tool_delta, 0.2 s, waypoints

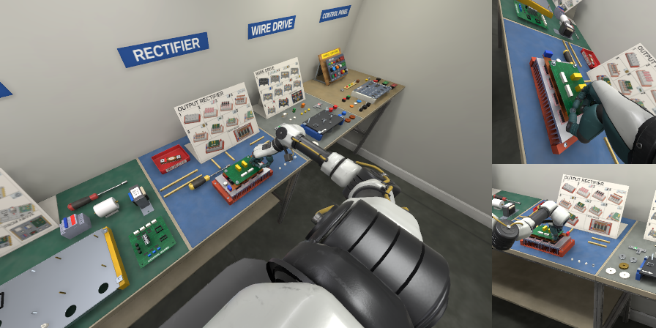R 60 616 537, -9 100 1, -99 -9 10, 2, tips 17 33 107, 19 57 108, 6 43 74, -10 40 65, -21 39 59. Base. Head -40 48. Camera 699, 0 74 67, 100 0 0

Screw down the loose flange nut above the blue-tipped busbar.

R499500500501499510498t501504497i501495498m500500497r500500498l500500498 B500500500
